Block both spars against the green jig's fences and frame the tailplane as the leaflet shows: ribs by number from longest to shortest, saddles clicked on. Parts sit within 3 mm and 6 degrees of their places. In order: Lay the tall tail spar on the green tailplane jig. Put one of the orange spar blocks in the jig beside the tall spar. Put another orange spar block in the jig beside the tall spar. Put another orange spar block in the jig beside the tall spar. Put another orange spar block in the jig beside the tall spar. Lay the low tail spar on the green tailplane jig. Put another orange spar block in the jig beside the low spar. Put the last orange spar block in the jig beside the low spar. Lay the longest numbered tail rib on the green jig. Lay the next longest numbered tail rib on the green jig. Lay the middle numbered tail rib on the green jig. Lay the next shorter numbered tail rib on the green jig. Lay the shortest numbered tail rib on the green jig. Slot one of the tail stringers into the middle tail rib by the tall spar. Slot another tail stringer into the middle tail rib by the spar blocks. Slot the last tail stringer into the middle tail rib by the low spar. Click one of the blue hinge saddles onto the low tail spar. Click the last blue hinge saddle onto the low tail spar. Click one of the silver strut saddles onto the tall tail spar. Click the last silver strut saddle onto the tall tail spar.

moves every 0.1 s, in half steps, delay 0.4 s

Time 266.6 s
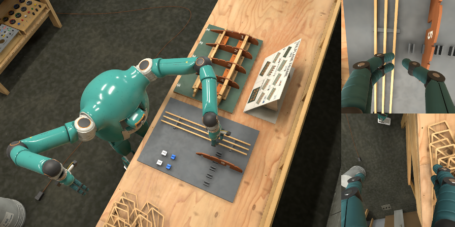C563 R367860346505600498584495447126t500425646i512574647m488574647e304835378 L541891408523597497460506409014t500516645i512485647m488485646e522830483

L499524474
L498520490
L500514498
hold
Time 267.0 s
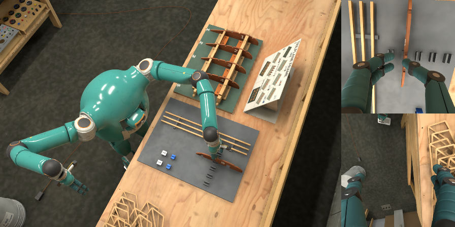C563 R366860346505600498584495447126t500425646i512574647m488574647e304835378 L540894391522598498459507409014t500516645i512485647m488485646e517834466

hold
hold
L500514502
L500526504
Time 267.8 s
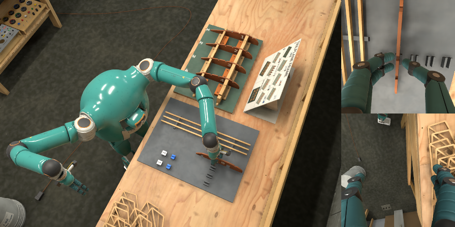C563 R366860346505600498584495447126t500425646i512574647m488574647e304835378 L540900388522598497459507409014t500516645i512485647m488485646e516838463

hold
hold
Lt500496501i500506500m500504501
hold
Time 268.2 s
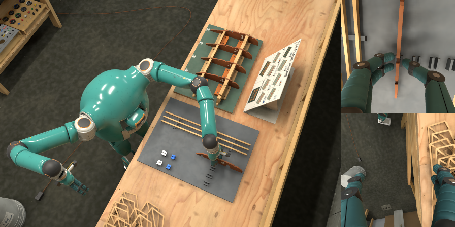C563 R366860346505600498584495447126t500425646i512574647m488574647e304835378 L540904388522598497459507409014t500516645i512485647m488485646e517840463

Lt500496500i500506500m500505500
Lt500494500i500506500m500507500
Li500506500
Lt500500499i500501500m500506500
Lt500490495i500509496m500508496
Lt500479489i500516491m500515492
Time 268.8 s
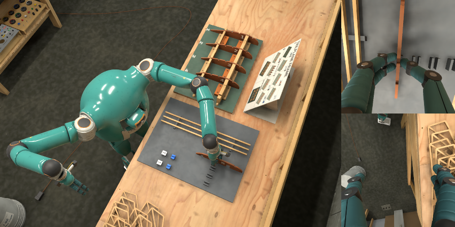C563 R367860346505600498584495447126t500425646i512574647m488574647e304835378 L540904388522598497459507409005t500512646i512490647m488489647e517840463

Lt500472483i500521488m500519488
Lt500473484m500519489
Li500521489
Lm500520490
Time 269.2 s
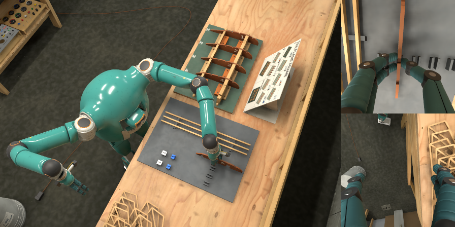C563 R367860346505600498584495447126t500425646i512574647m488574647e304835378 L540904388522598497459507409001t500511646i512493647m488493647e517840463

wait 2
L500492500e496488500
L500476500
L500458504
L499444512
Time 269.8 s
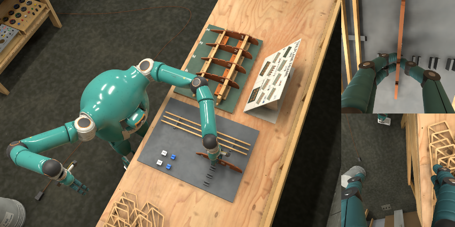C563 R367860346505600498584495447126t500425646i512574647m488574647e304835378 L540904388522598497459507409000t500509645i512493647m488493646e517840463

L499440528
L498438550
L497446570
L496458584
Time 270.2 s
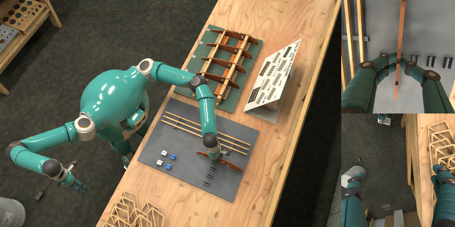C563 R367860346505600498584495447126t500425646i512574647m488574647e304835378 L540899388522598497459507409000t500509645i512493647m488493646e516837463

L498472590
L498478594
L496484596
L496488600
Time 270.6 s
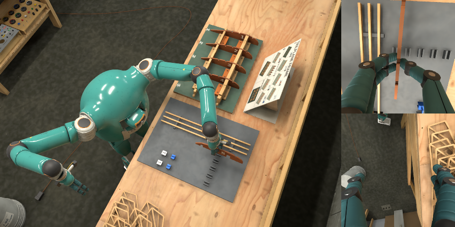C563 R367860346505600499584495447126t500425646i512574647m488574647e304835378 L540887396522597497459507409000t500509645i512493647m488493646e518829474

L498494602
L498496602502500500500e496498598
L496498602e488502596
L496500604e484508597
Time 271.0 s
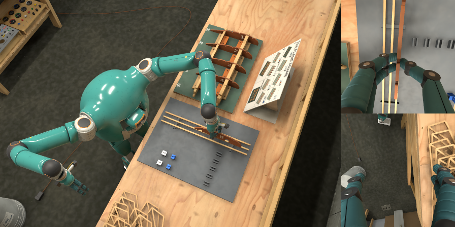C563 R367860346505600499584495447126t500425646i512574647m488574647e304835378 L539881419522597497459506409000t500509645i512493647m488493646e522825495

L498500604
L498500604
L496500604
L496500602
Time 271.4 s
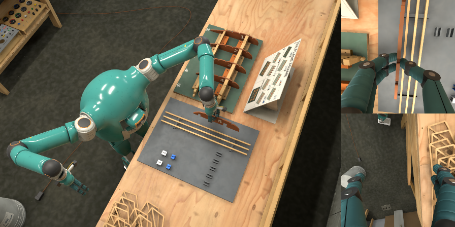C563 R367860346505600499584495447126t500425646i512574647m488574647e304835378 L538880441522597497459507409000t500509645i512493647m488493646e521825517

L496500596502498500500
L496500586
L499502572502500500500
L499506560
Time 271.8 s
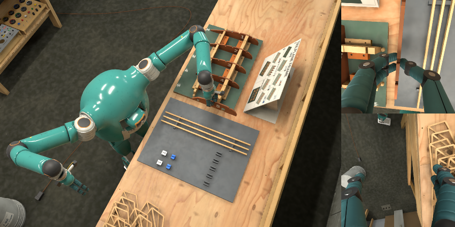C563 R367860346505600499585495447126t500425646i512574647m488574647e304835378 L536880464522597497459507409000t500509645i512493647m488493646e515830540

L498510542
L499514522
L500512508
L500506502
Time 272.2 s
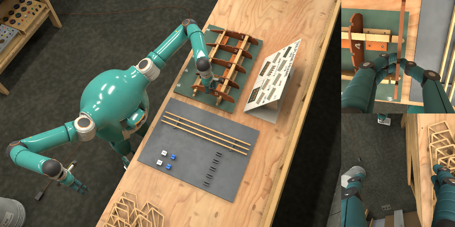C563 R366860346505600499584495447126t500425646i512574647m488574647e304835378 L535880483522597498459507409000t500509645i512493647m488493646e506836556

hold
hold
L500506502500498500500
L500510502
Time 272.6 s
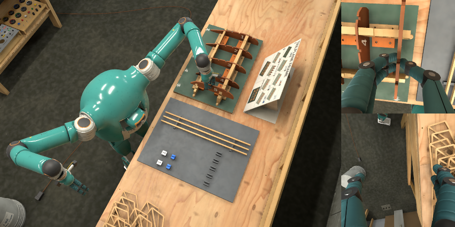C563 R366860346505600498584495447126t500425646i512574647m488574647e304835378 L535883489522597498459507409000t500509645i512493647m488493646e502838561

L500514502500498498500
L500518500
L500526500
L500532500
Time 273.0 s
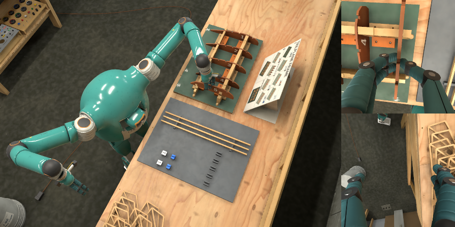C563 R367860346505600498584495447126t500425646i512574647m488574647e304835378 L535884490522597498460507409000t500509645i512493647m488493646e502838561

L500532500
L500530500
L500528500e502512502
L500526500e502512502
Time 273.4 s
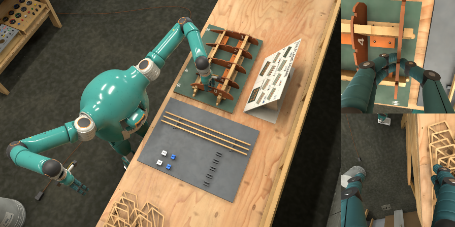C563 R367860346505600498584495447126t500425646i512574647m488574647e304835378 L535889490523597499461508408000t500509645i512493647m488493646e501839562

L500526500e498502504
L500528500
L500526500
L500520500
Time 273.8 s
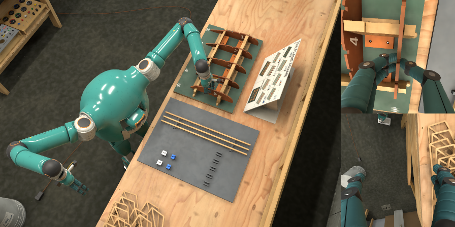C563 R367860346505600499584495447126t500425646i512574647m488574647e304835378 L535895490523597499461508408000t500509645i512493647m488492647e501840562

L500512500
L500504500
Lt500475486i500522488m500521489
hold
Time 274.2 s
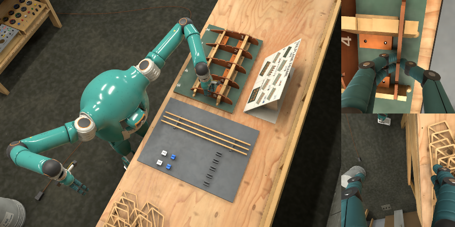C563 R367860346505600498584495447126t500425646i512574647m488574647e304835378 L535901490523597498461508408000t500509645i512493647m488492647e501840562

Lt500481490i500517492m500516492
Lt500493497i500506498m500506498
L500502500t500501500i500499500m500499500
Lt500502500i500498500m500498500
L500498498t500503500i500497500m500497500
L500484498t500504500i500496500m500496500
L498468496t500505500i500494500m500494500
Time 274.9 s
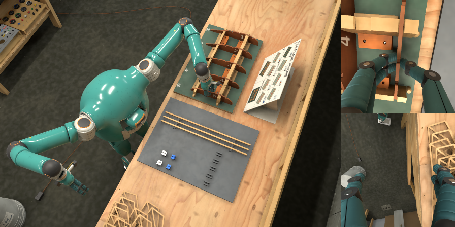C563 R366860346505600499584495447126t500425646i512574647m488574647e304835378 L535902490523597498461508408001t500510645i512492647m488492647e501840562

L497454486500500502500t500503501m500496500
L495448466500500504500
L493454438502500506500
L490466415502500506500
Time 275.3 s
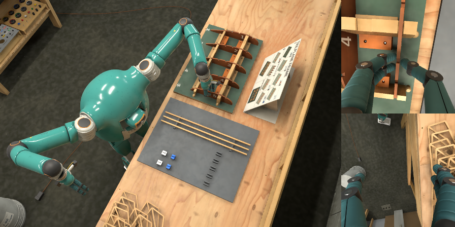C563 R367860346505600498584495447126t500425646i512574647m488574647e304835378 L535899489523597498461508408009t500514645i512488647m488488647e501840562

L486478403502502508500
L486484397502502508500e546460400
L486490397502500508500e540466398
L485494393500500508500e532472397
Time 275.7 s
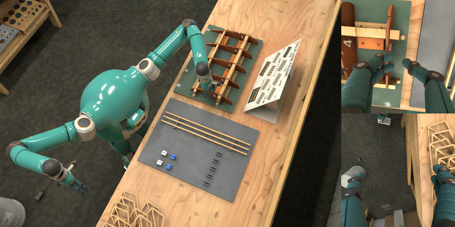C563 R366860346505600498584495447126t500425646i512574647m488574647e304835378 L534890482521598499461507408015t500516646i512484647m488485647e507837555

L485500393502500508500
L485498393502502508500
L485500391500502508500
L487502393500500508500
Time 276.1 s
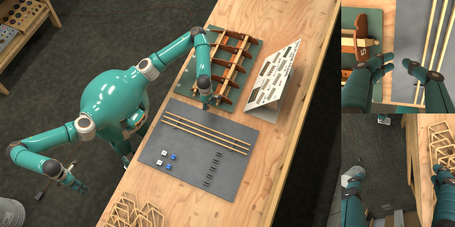C563 R366860346505600498584495447126t500425646i512574647m488574647e304835378 L531886457514599500460506409015t500516646i512484647m488485647e517829534

L486502403502500508500
L488500413500502508500
L489502427500502506500e491502432
L492506444500500504500e488500441
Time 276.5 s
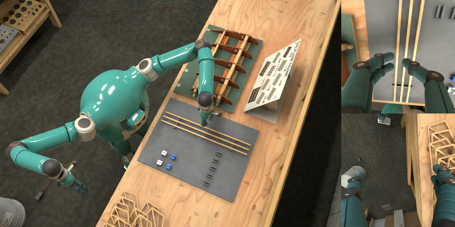C563 R366860346505600498584495447126t500425646i512574647m488574647e304835378 L528886433508600501459504409015t500516646i512484647m488485647e522825510

L496508462
L497512476500500502500
L499508488
L500502496
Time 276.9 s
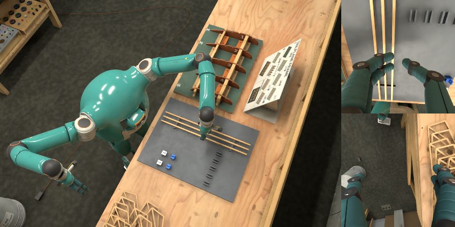C563 R367860346505600498584495447126t500425646i512574647m488574647e304835378 L525886416502600503458503409015t500516646i512484647m488485647e522826490

hold
hold
hold
B500501500
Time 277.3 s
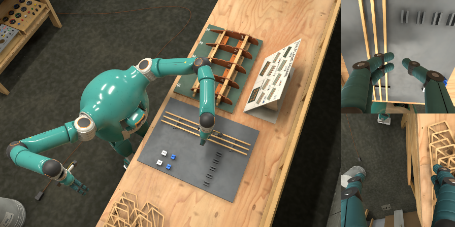C563 R367860346505600498585495447126t500425646i512574647m488574647e304835378 L525888411501600503458503409015t500516646i512484647m488485647e521827483

B499505500
B496511500
B494519500
B492525500
B491529500
B491531500
